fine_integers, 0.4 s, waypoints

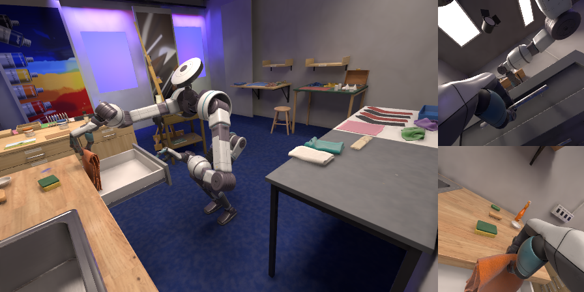R 881 -7 1003, 25 -5 -97, 93 -24 26, 3, tips 13 39 153, 31 60 154, 6 66 156. L 503 -2 793, 98 1 -21, -21 -1 -98, 0, tips 22 -51 152, 30 -66 155, 6 -64 153. Base. Camera 935 1226 1407, -57 -71 -41, -75 65 -8
88109,-683,100260,23161,17952,2513,285,1324,3928,15315,3064,5956,15391,639,6551,15551,50338,-175,79348,-13770,13493,-10948,0,2166,-5058,15196,2963,-6559,15511,606,-6406,15272,0,0,0

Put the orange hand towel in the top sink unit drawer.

88167,-489,100323,23215,17783,2531,15,2479,7295,14171,2837,4147,14522,689,5213,14904,49874,14,79450,-13742,13502,-10932,40,2447,-8253,13692,2847,-3933,14286,639,-5905,15009,-4,4,-1
